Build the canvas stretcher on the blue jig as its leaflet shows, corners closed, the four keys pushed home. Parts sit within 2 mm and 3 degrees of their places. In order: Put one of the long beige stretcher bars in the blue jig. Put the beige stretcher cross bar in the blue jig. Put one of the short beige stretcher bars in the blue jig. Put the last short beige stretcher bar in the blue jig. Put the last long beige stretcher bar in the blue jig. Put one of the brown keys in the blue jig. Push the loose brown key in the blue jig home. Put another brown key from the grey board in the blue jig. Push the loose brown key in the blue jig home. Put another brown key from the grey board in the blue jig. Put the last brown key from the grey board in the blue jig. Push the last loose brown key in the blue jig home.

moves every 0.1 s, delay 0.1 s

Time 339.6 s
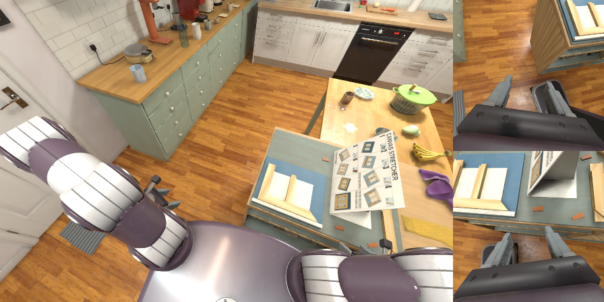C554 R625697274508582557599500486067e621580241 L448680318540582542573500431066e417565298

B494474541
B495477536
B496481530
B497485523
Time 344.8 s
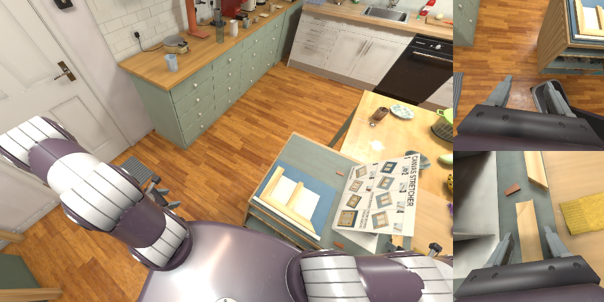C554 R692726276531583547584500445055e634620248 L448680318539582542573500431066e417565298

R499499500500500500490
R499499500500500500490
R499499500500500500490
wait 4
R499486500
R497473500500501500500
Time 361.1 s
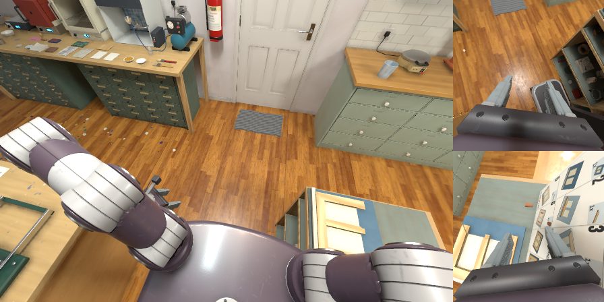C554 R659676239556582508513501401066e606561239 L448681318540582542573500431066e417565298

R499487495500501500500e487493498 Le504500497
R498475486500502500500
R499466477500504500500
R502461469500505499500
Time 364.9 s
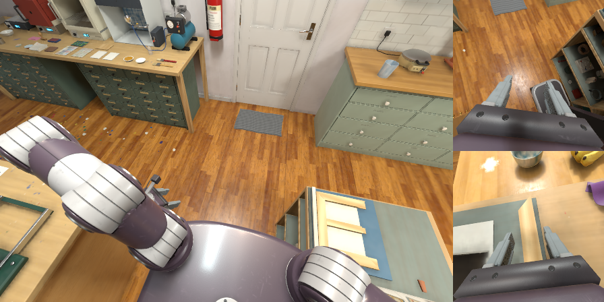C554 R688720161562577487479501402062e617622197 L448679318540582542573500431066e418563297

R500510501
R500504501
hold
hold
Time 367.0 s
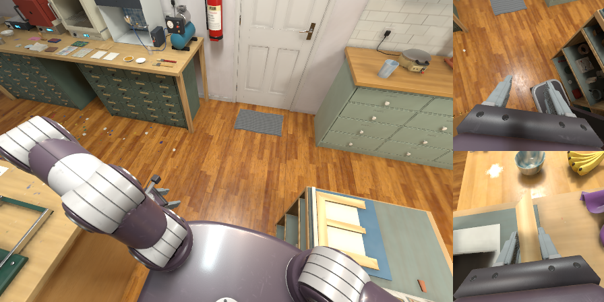C554 R687707161563577488481500402040e617611197 L448679318539582542573500431066e418564297

R488447510501492501500
R488447510501492501500
R488448510501493500500
R489448511501493500500
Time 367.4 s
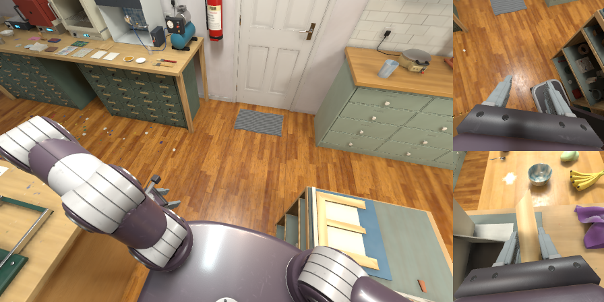C554 R683684165564577495491500400040e614588197 L448679318539582542573500431066e418564297

R489448511500492501500
R488449512500492501500
R488449517501491500500
R488451522501490500500
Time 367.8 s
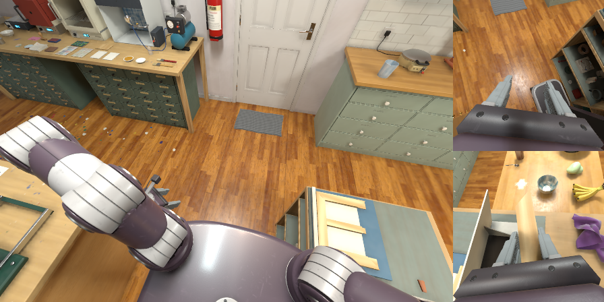C554 R678662169564577502503500400040e607569201 L448679318539582542573500431066e418564297

R489453528500489501500
R489458535500488501500
R489466542500487500500
R490474548501485500500
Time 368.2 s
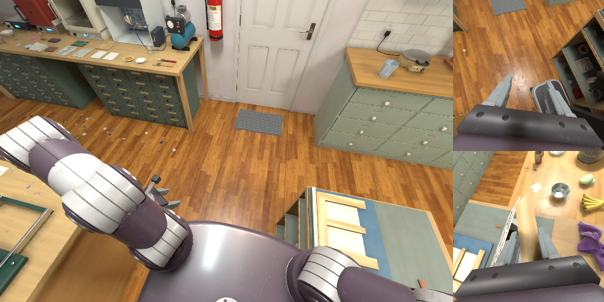C554 R674642182563577512519500402040e599553209 L448679318539582542573500431066e418564297

R492484553501485501500
R493492556501486501500
R494500556501486500500
R495505555500486500500
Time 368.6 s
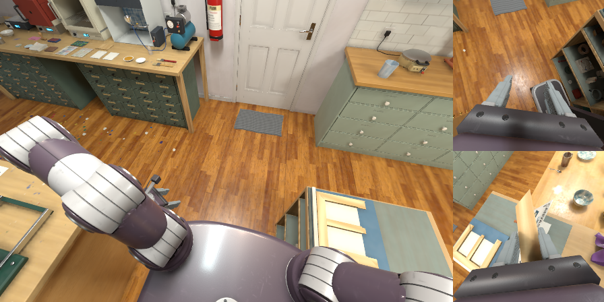C554 R670637204559577525539500408040e595545219 L448679318539582542573500431066e418564297

R495508556500487500500
R495510555501488500500
R496512555501487500500
R497515554501487500500
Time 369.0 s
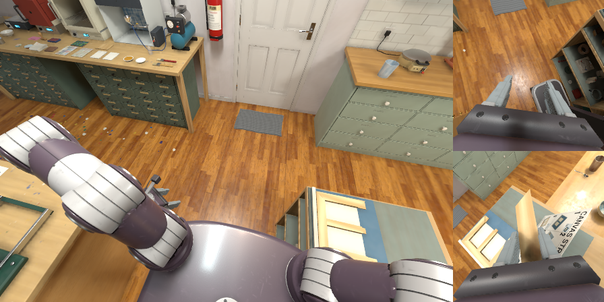C554 R669641228553577535555500417040e596544227 L448679318539582542573500431066e418563297

R498518553500488500500
R498520551500488500500
R499523550501487500500
R500527548501487499500
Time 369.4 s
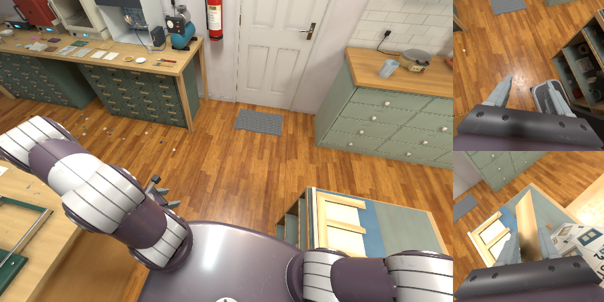C554 R668649251545577545570500429040e602547234 L448679318540582542573500431066e418564297

R501530545500488499500
R502531542500489500500
R503534540501489500500
R504536537501490500500
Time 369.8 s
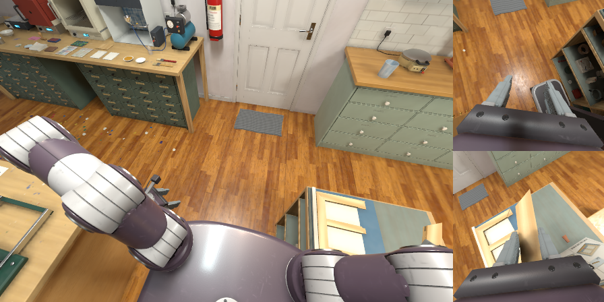C554 R669663270537577552582500442040e612556241 L448679318540582542573500431066e418564297

R505539534500490499500
R506541532500490499500
R507542530500491500500
R507544527500491500500
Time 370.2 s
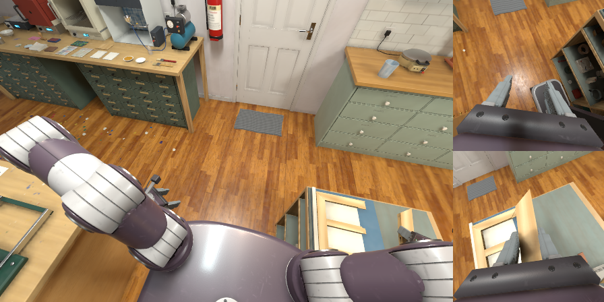C554 R672681285528577558590501456040e623572249 L448679318540582542573500431066e418564297

R508545525500492499500
R509545523500492499500
R508544520500493499500
R508540517500494499500
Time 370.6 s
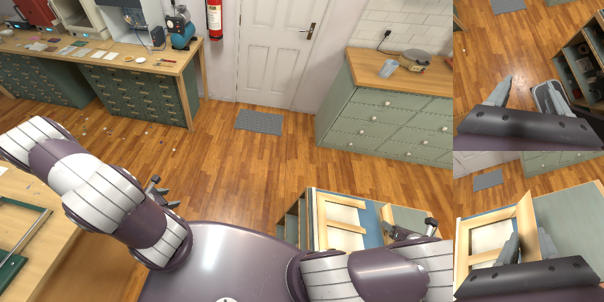C554 R676702296519577561595501468040e631593256 L448679318540582542573500431066e418563297

R506531514500495499500e509535508 Le501500500
R503521509500497499500
R501512505500498499500
R501505502
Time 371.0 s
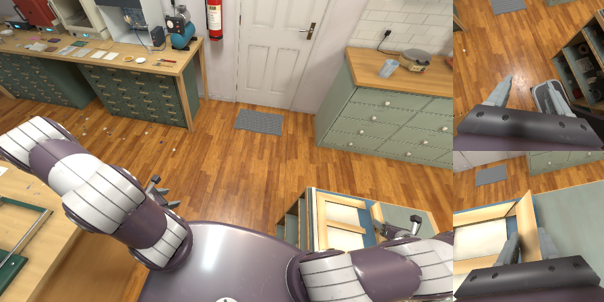C554 R678715301516577562597500475040e634609259 L448680318539582542573500431066e418564297

R500501501
hold
hold
R499499499
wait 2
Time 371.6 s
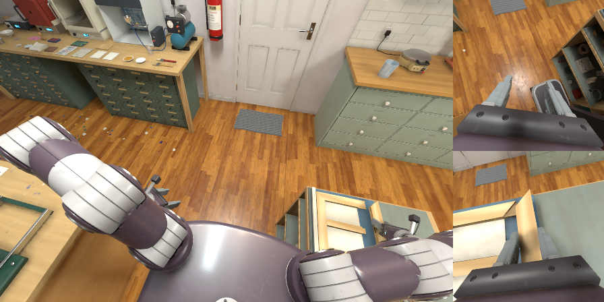C554 R678716302516577562597500475040e634611260 L448680318539582542573500431066e418564297

hold
hold
hold
R499499499
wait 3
R500505496
R500511494
R500512495
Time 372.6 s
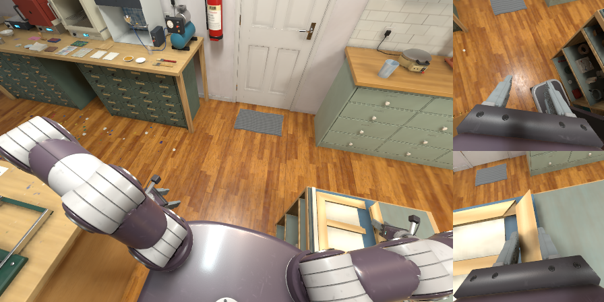C554 R678717301516577562597500476040e634612259 L448680318539582542573500431066e418564297

R499509498500500500500
R496505500
R492503501
R491501502
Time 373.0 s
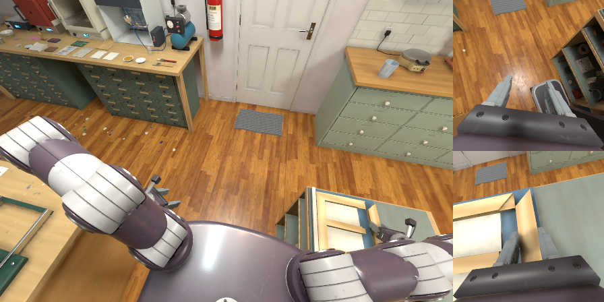C554 R678722300515577562597500476040e634617258 L448680318539582542573500431066e418564297

R490500502
R492499501
R494499501
hold
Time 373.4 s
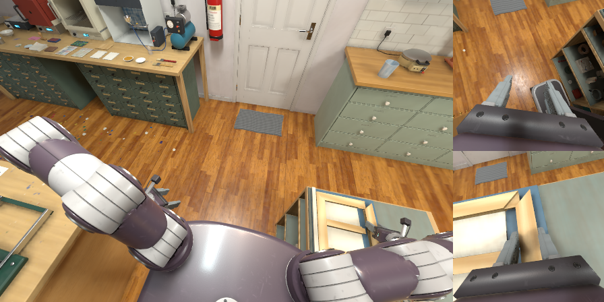C554 R674722300516577562597500475040e634616259 L448680318539582542573500431066e418564297

hold
hold
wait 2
R497499501
R495499503
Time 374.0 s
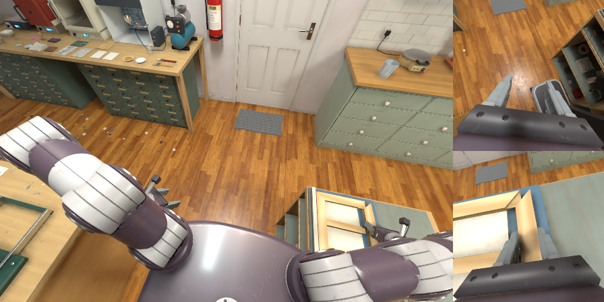C554 R674722301515577562597500476040e634615260 L448680318539582542573500431066e418564297

R495499503
R494499501
R494499501
R495499501
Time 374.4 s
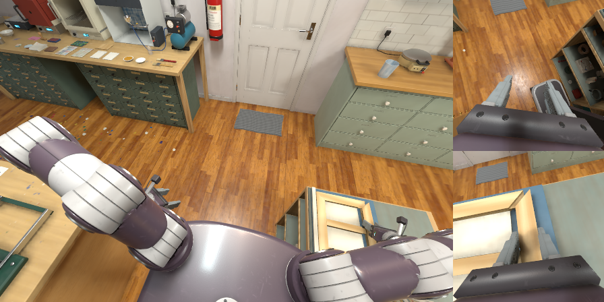C554 R671722302515577562597500476040e633615260 L448680318539582542573500431066e418564297

hold
hold
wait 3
R497499500
R494499500
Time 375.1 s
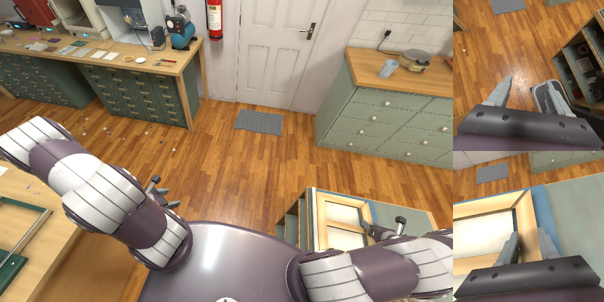C554 R671722302515577562597500476040e633614261 L448680318539582542573500431066e418564297

R493499501
R493499501
R494499501
R496500501
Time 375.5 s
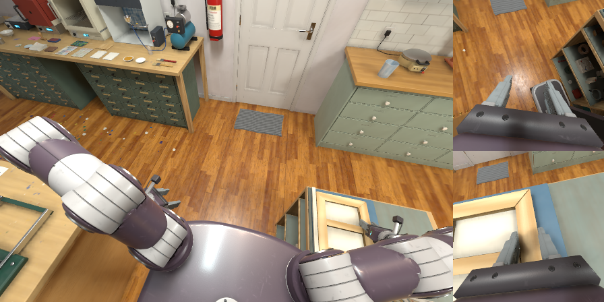C554 R668722302515577562597500476040e633613261 L448680318539582542573500431066e418564297

hold
R498500500
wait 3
R498500500500500500514
hold
